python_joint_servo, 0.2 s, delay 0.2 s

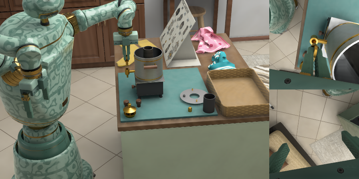R joints 48 147 -24 137 163 -87 35, 268 -392 286, 0 0 -100, 0 100 0, 110. L joints 112 47 -80 124 146 -123 50, 421 174 216, 0 -2 -100, 95 32 -1, 5. Torso joints 213. Base. Camera 935 -1415 1024, -25 82 -51, 96 27 -4
right.servo_j([0.831, 2.565, -0.420, 2.394, 2.849, -1.513, 0.617])
right.gripper.move(0.110)
left.servo_j([1.956, 0.815, -1.400, 2.161, 2.552, -2.142, 0.875])
left.gripper.move(0.005)
torso.move(0.213)
base.move(0.000, 0.000, 0.000)

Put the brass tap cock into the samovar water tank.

left.servo_j([1.928, 0.814, -1.401, 2.173, 2.518, -2.128, 0.868])
left.gripper.move(0.000)
